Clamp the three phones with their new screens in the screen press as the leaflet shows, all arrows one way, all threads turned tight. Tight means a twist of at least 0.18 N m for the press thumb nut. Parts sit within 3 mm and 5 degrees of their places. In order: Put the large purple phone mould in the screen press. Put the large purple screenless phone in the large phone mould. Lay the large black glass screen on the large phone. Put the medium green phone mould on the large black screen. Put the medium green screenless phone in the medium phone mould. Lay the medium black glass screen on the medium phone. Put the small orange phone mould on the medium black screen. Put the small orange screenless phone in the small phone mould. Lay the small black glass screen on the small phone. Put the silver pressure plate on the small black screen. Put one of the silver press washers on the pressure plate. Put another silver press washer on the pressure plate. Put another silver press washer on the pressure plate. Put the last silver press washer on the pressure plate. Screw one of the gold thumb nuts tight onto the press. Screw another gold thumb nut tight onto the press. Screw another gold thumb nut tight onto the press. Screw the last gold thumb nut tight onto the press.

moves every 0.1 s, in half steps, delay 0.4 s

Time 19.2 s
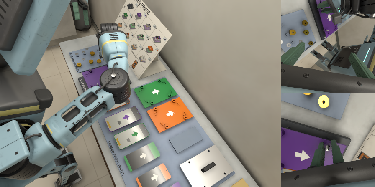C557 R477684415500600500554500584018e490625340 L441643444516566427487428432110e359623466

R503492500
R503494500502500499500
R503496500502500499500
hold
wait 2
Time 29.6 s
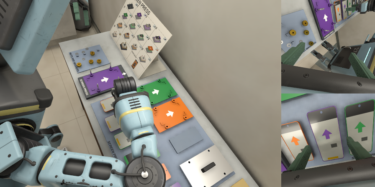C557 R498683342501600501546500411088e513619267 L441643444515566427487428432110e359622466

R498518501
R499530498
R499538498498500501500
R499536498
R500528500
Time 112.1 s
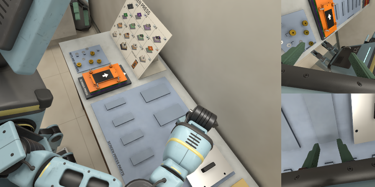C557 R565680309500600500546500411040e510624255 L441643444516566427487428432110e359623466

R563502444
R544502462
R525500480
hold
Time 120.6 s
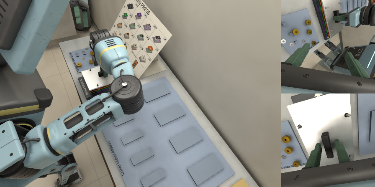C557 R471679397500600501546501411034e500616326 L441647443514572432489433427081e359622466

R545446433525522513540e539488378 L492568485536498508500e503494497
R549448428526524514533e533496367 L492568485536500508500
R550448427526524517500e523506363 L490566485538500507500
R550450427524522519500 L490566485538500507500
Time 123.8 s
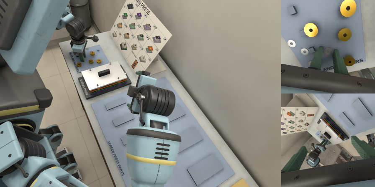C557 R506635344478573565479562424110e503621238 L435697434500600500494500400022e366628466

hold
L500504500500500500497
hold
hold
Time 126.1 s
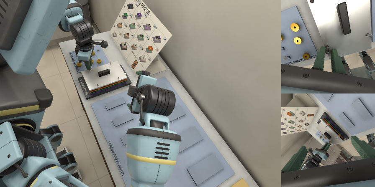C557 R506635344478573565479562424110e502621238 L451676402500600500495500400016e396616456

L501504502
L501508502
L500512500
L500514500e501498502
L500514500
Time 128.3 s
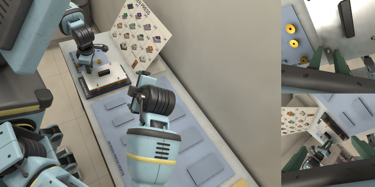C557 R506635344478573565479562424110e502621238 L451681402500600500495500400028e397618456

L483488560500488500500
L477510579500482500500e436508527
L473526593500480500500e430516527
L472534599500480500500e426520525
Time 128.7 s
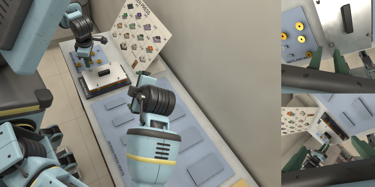C557 R506635344478573565479562424110e502621238 L450671407500600500498500400028e392614458

L471538600500478500500
L471538600502478499500
L471536600502480499500
L472536599500480500500
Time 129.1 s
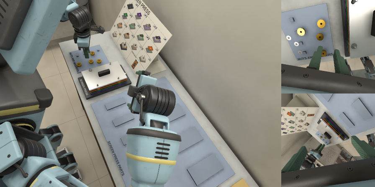C557 R506635344478573565479562424110e502621238 L445676426500600500512500401028e377617463

L478528581500482500500
L485520556501488502500
L492510531503494500500
L496504511
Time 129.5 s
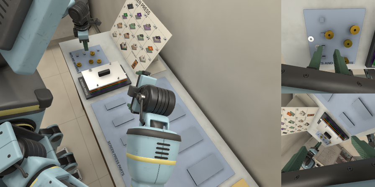C557 R506635344478573565479562424110e502621238 L438684447501600500527500404028e363623466

hold
L500500500
Le500494500
hold
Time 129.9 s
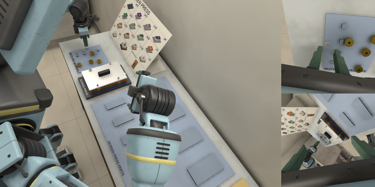C557 R507635344478573565479562424110e502621238 L436686455500600500533500406028e360625466

hold
hold
L502508499
L502520499
L501532502
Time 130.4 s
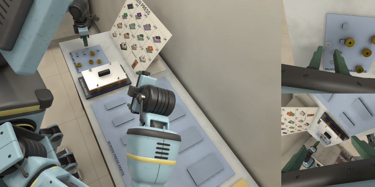C557 R506635344478573565479562424110e503621238 L436686456500600501533500406028e360624466

L501540502
L501538502
L498530501
L500518500
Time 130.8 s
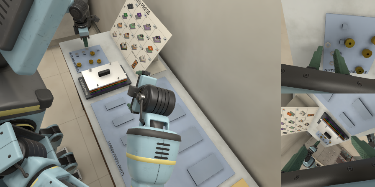C557 R506635344478573565479562424110e503621238 L436689455500600501533501406028e360626467

L500510500
hold
hold
L500504500498498501497
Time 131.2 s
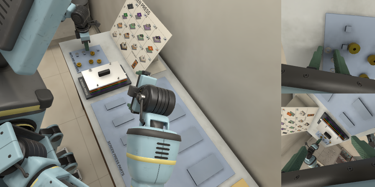C557 R506635344478573565479562424110e503621238 L436696456500600501533500406028e361628467

hold
L500504500500500500500
L500504500502500499497
hold
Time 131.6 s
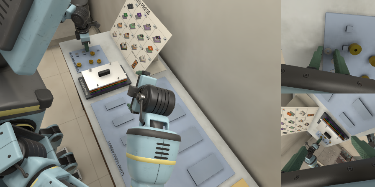C557 R506635344478573565479562424110e503621238 L436697456500600500533500406028e361629467

L500504500500500500497
hold
L500504503500500500497
hold
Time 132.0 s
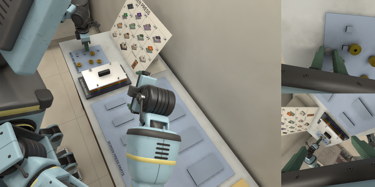C557 R506635344478573565479562424110e503621238 L436697455500600500534500406022e361629467

L498504501500500500497
hold
hold
hold
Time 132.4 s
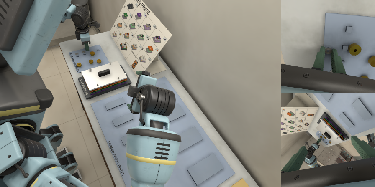C557 R506635344478573565479562424110e503621238 L436697456500600500533500406016e361629467

hold
L500492500
L502480496e504486499
L511460488
L521448476
L538450461
L552456447
L562466435e576478486
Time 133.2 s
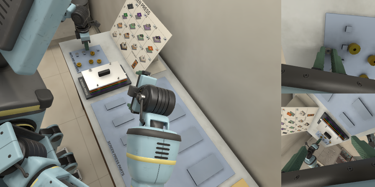C557 R506635345478573565479562424110e502621238 L436695455500600500533500406016e361627467

L571470427e586476480
L574472421e591478473
L574474421e591486468
L574476424e589484462
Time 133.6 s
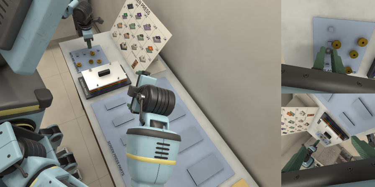C557 R506635344478573565479562424110e502621238 L444685448500600500534500406016e369623466

L570482428
L559488437
L549500449
L532502467
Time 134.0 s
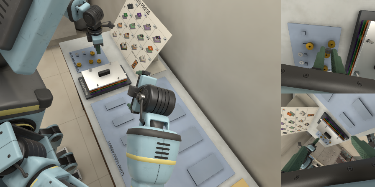C557 R506635344478573565479562424110e502621238 L462678429500600500534500406016e393618458

L520500480
L509500492
hold
hold
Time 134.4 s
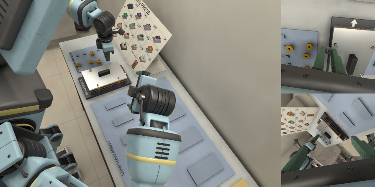C557 R507635344478573565479562424110e502621238 L474676417500600500533500406016e405618451

L500502500
L500506500
L500510500
L500512500
L500514500
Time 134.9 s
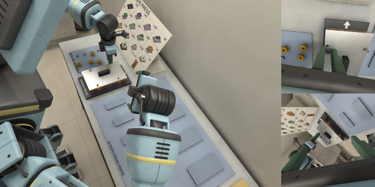C557 R506635344478573565479562424110e502621238 L475676415500600500534500406016e406618450

L500516500
L500516500
L500516500
L500512500
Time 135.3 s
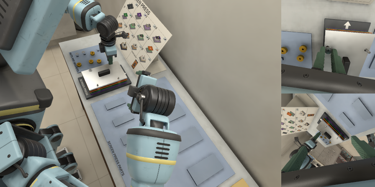C557 R506635344478573565479562424110e502621238 L475678415500600500534500406016e407619450

L500508500e503494497
Le502496499
hold
hold
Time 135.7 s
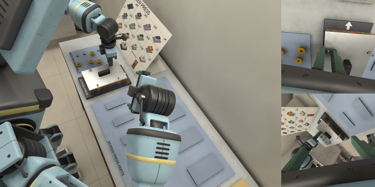C557 R506635344478573565479562424110e502621238 L475682415500600500534500406016e407621450

hold
L500500500500500500512
hold
hold
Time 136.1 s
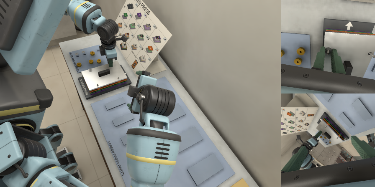C557 R506635344478573565479562424110e502621238 L475682415500600500533500406016e407620450

hold
L500494500
L500484500
L497470503500502500500
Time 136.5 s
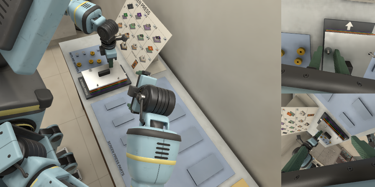C557 R506635344478573565479562424110e502621238 L475682415500600500534500406028e407620450

L492460507500506500500
L484462512500514500500
L478472517500520500500
L469488525500526500500
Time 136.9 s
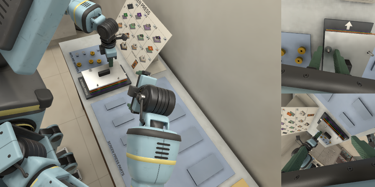C557 R506635344478573565479562424110e502621238 L475680415500600500533500406028e407620450

L461502529500534500500e463498525
L457512533500536500500e456502526
L457516533500538500500
L457518533501538502500
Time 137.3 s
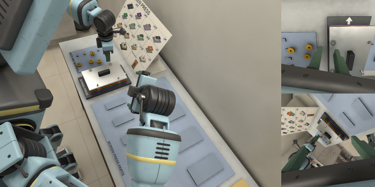C557 R506635344478573565479562424110e502621238 L472673418501600500522500403028e403617452

L458516534501538502500
L455514534500538500500
L455514534500538500500
L457516533501536502500
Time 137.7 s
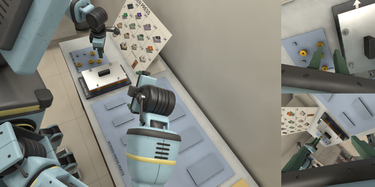C557 R506635344478573565479562424110e502621238 L461676426501600500491500400028e391618459

L457516533501538502500e449508515
L455516534500538500500e450504512
L457516536500538500500
L457516533500538500500
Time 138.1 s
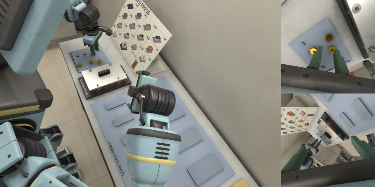C557 R506635344478573565479562424110e502621238 L452679433501600500464501407028e381621463

L457514533500538500500
L458516531501536502500
L458516531501536502500
L464512526500530500500
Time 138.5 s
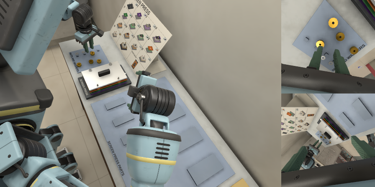C557 R506635344478573565479562424110e502621238 L443682439501600500442501419028e372623465

L476508518500520500500
L488504511500512500500
hold
hold
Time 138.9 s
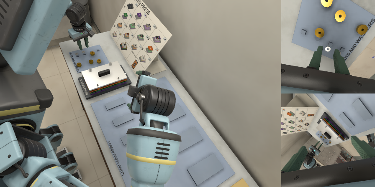C557 R506635344478573565479562424110e502621238 L434686447501600500421501439028e359626467

hold
L500508500
L500520500
L501534502
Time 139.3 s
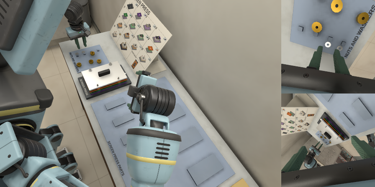C557 R506635344478573565479562424110e502621238 L432686448501600500418501443028e357626467

L501542502e503508500
L500538500
L500530500
L500520500
L500510500
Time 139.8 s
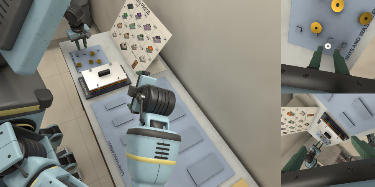C557 R506635344478573565479562424110e502621238 L432690448500600500418500443028e357628467

hold
hold
L500504500500500500497
hold
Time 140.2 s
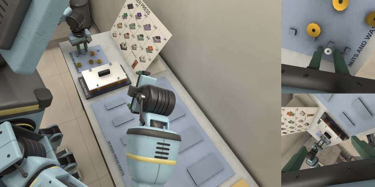C557 R506635344478573565479562424110e502620238 L432697448500600500418501443028e358629467

L501504502500500500497
hold
L501504502500500500497
hold
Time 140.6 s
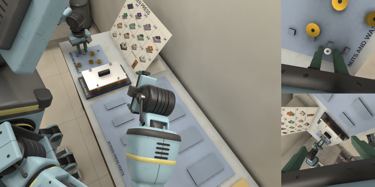C557 R506635344478573565479562424110e502621238 L432697448500600500418500443025e358629467

L501504502500500500497
hold
L500504500500500500497
hold
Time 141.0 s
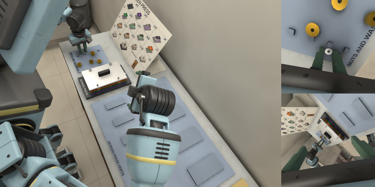C557 R506635344478573565479562424110e502621238 L432697448500600500418500443020e359629467

hold
L500496497
L505484493
L517466483
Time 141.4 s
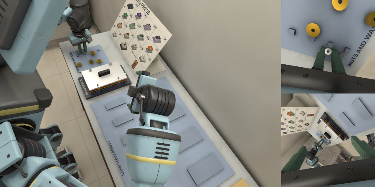C557 R506635344478573565479562424110e502621238 L432697448500600500418500443016e359629467

L530456471
L545454455
L555458444e566476493
L564464436e579474487
L570468431e591480479
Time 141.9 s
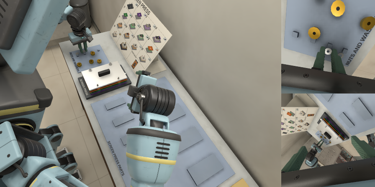C557 R506635344478573565479562424110e502620238 L436691445500600500418500443016e362627466

L574468427e591480473
L573472425
L571470427
L571470427
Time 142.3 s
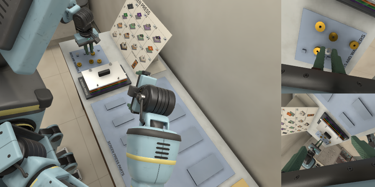C557 R506634344478573565479562424110e502621238 L449683431500600500418500443016e379623463

L573470428e581480450
L571470427e580480443
L570472428e575486440
L568474432e571486438
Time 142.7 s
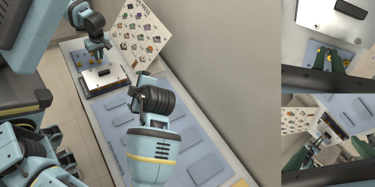C557 R506635344478573565479562424110e502621238 L465676415499600500418500443016e399619455

L560486441
L550502451
L533520465
L521530479
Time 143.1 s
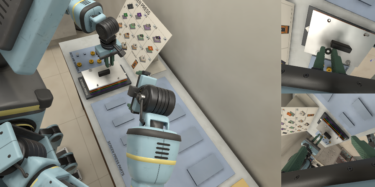C557 R506635344478573565479562424110e502621238 L478671402499600500418499443016e412617445

L511530491
L503524497
L500512500
hold
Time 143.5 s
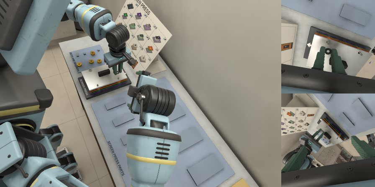C557 R507635344478573565479562424110e502621238 L487672392499600500418500443016e422617434

hold
L500502500
L500506500
L500510500
